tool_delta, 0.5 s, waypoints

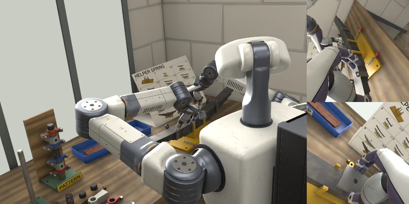R 128 651 1471, 0 100 0, -75 0 66, 44, tips 15 17 124, 23 76 125, 6 77 125, -10 42 56, -22 41 51. L 65 612 1214, -32 91 28, -65 0 -76, 66, tips 15 -6 124, 23 -88 125, 6 -87 125, -10 -40 66, -22 -39 60. Base. Camera 1598, -3 38 92, 100 9 0

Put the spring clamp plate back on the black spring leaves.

R500499512500500500485t502526494i499487498m500487497r500500500l500500500 L500500500500500500501t500500500i500500500m500500500r500500499l501500500 B500500500
